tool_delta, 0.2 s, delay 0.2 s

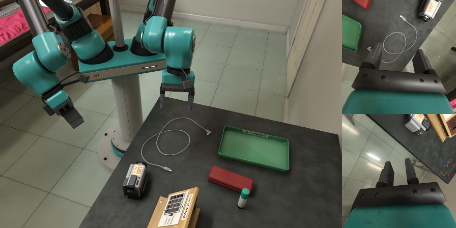R -291 557 590, 50 83 -24, 39 -46 -80, 29. L 18 521 629, -5 95 -29, -100 -5 1, 74. Camera 743, 0 67 75, 100 0 0

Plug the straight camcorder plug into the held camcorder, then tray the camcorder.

R490511540487510535500 L534564568498514513500
